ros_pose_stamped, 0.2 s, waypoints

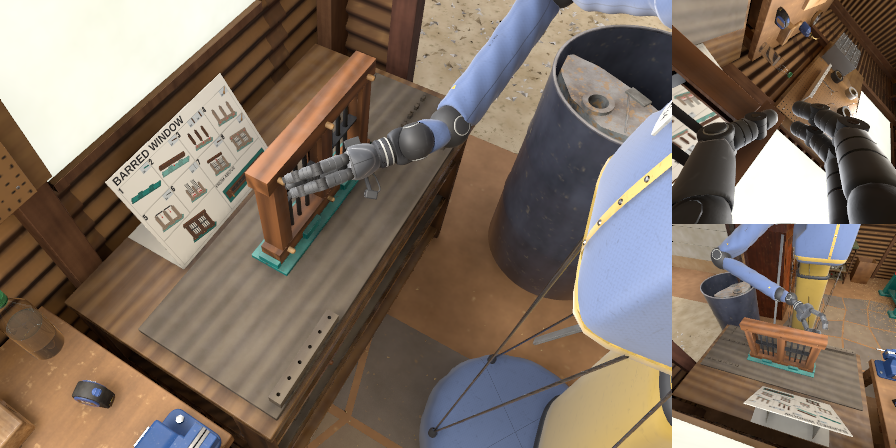R 700 5 352, 72 68 -13, -36 53 77, 17, tips 0 -20 176, 15 20 178, -15 20 179. Base. Camera 345 605 1239, 22 -51 -83, -91 -41 0
pose: {position: {x: 0.6996, y: 0.0053, z: 0.3518}, orientation: {x: 0.050, y: 0.750, z: 0.481, w: 0.451}}
gripper: {position: 0.0174}
thumb: {thumb_x: 0.0000, thumb_y: -0.0199, thumb_z: 0.1759}
index: {index_x: 0.0152, index_y: 0.0200, index_z: 0.1779}
middle: {middle_x: -0.0152, middle_y: 0.0201, middle_z: 0.1787}
base: {forward: 0.0000, left: 0.0000, turn_left: 0.000}

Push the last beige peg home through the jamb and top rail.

pose: {position: {x: 0.7027, y: 0.0049, z: 0.3516}, orientation: {x: 0.050, y: 0.750, z: 0.481, w: 0.452}}
gripper: {position: 0.0194}
thumb: {thumb_x: 0.0000, thumb_y: -0.0218, thumb_z: 0.1764}
index: {index_x: 0.0152, index_y: 0.0201, index_z: 0.1779}
middle: {middle_x: -0.0152, middle_y: 0.0202, middle_z: 0.1786}
